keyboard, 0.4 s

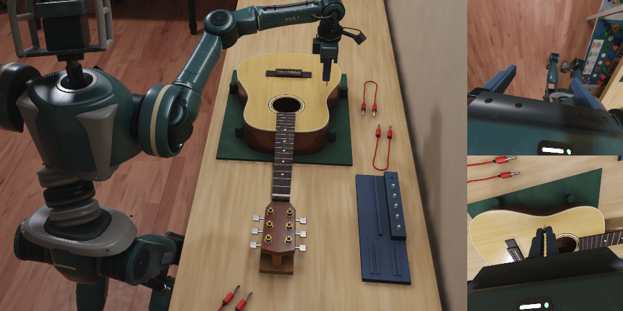R 246 941 1464, 0 100 -1, -10 -1 -99, 6. L -590 775 1560, 0 100 0, 96 0 -28, 110. Base. Camera 1119, -2 65 76, 100 2 0

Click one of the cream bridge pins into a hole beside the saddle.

R> a43 f5 w82 x6
